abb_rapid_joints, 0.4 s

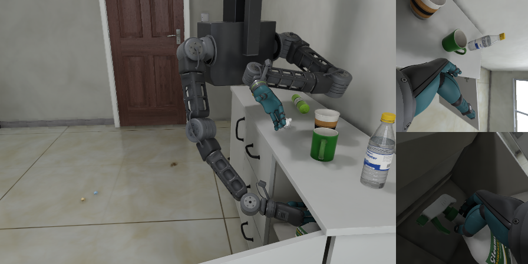R joints 21 6 -26 43 137 -43 -48, 579 -15 620, 5 99 -12, 100 -4 6, 24, tips 17 24 124, 24 63 125, 6 64 125, -10 43 55. L joints 69 7 -88 120 9 -103 -150, 448 -136 963, 75 -65 -11, -42 -60 68, 96, tips 15 12 123, 21 -106 124, 4 -107 125, -13 -107 122. Torso joints 241. Base. Camera 1210 -734 1281, -85 37 -38, 41 91 -1
T_ROB_R: MoveAbsJ [20.9,6.1,-25.8,43.1,136.6,-42.6,-48.1], vmax, fine, tool0;
T_ROB_R: g_MoveTo 23.9;
T_ROB_R: Set_thumb [16.8,24.4,124.1];
T_ROB_R: Set_index [23.7,63.1,125.1];
T_ROB_R: Set_middle [6.1,63.5,125.3];
T_ROB_R: Set_ring [-10.2,42.9,55.5];
T_ROB_L: MoveAbsJ [68.7,7.3,-88.2,119.5,9.4,-102.8,-150.0], vmax, fine, tool0;
T_ROB_L: g_MoveTo 96.0;
T_ROB_L: Set_thumb [15.1,12.2,123.0];
T_ROB_L: Set_index [21.1,-105.9,124.2];
T_ROB_L: Set_middle [3.8,-106.8,125.3];
T_ROB_L: Set_ring [-12.6,-106.9,121.6];
Set_torso [240.5];
Set_base [0.0,0.0,0.0];

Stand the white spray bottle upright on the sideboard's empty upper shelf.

T_ROB_R: MoveAbsJ [20.3,6.8,-26.3,44.8,136.2,-41.4,-46.8], vmax, fine, tool0;
T_ROB_R: g_MoveTo 10.7;
T_ROB_R: Set_thumb [17.5,27.3,123.6];
T_ROB_R: Set_index [23.8,62.2,124.7];
T_ROB_R: Set_middle [6.0,62.4,124.8];
T_ROB_R: Set_ring [-10.1,42.3,56.0];
T_ROB_L: MoveAbsJ [68.8,7.3,-88.2,119.5,9.5,-102.8,-150.0], vmax, fine, tool0;
T_ROB_L: Set_thumb [15.0,12.0,123.1];
T_ROB_L: Set_index [21.1,-105.7,124.2];
T_ROB_L: Set_middle [3.9,-106.8,125.4];
Set_base [-0.1,0.0,0.0];
